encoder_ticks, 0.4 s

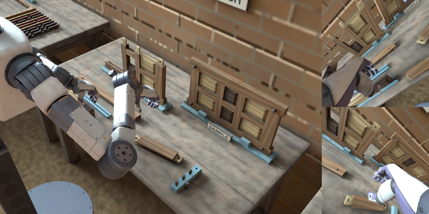R joints 15 59 -27 131 33 -77 49, 460 -270 194, 0 0 -100, 100 0 0, 42, tips 15 18 124, 21 75 125, 4 75 125, -12 76 122, -27 78 109. L joints 38 20 -86 127 3 -105 84, 346 -7 120, 0 0 -100, -100 5 0, 36, tips 15 -21 124, 21 -72 125, 4 -72 126, -12 -73 122, -27 -75 109. Torso joints 740. Base. Camera -209 -1052 1098, 52 54 -66, 72 -69 1
2224,2720,1736,3535,2429,1167,2609,42,15,18,124,21,75,125,4,75,125,-12,76,122,-27,78,109,2482,2281,1070,3496,2078,853,3009,36,15,-21,124,21,-72,125,4,-72,126,-12,-73,122,-27,-75,109,740,0,0,2048

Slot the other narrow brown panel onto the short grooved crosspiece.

2224,2720,1736,3535,2428,1167,2609,42,15,18,124,21,76,125,4,75,125,-12,76,122,-28,77,110,2458,2291,1049,3453,2045,906,3020,36,15,-21,124,22,-72,125,4,-73,126,-12,-73,122,-27,-75,109,740,0,0,2048
